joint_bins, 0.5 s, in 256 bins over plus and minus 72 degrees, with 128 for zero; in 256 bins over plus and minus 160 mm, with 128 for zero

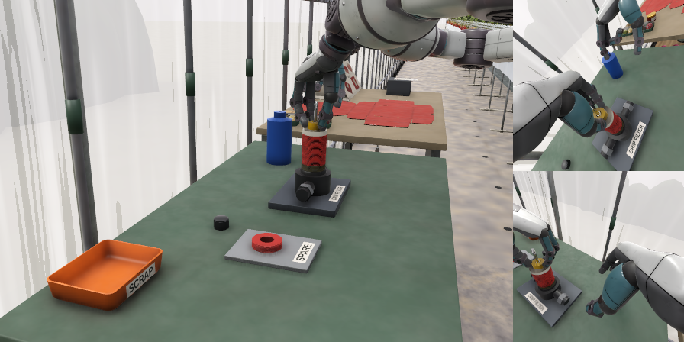R joints 106 54 -68 105 77 -55 42, 792 -137 961, -6 40 -92, 96 27 6, 51, tips 22 9 153, 22 106 155, 8 54 92. L joints 136 43 -104 108 77 -50 35, 761 57 946, -1 1 -100, -81 59 1, 23, tips 21 -35 153, 34 -78 154, 9 -78 154. Torso joints 348. Base. Camera 556 1124 1171, 29 -91 -31, -95 -31 1

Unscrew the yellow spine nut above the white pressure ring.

117 134 130 138 122 145 156 111 128 128 128 128 128 128 128 128 128 130 114 128 132 104 78 221 17 128 128 128 128 128 128 128 128 128 126 128 128 128
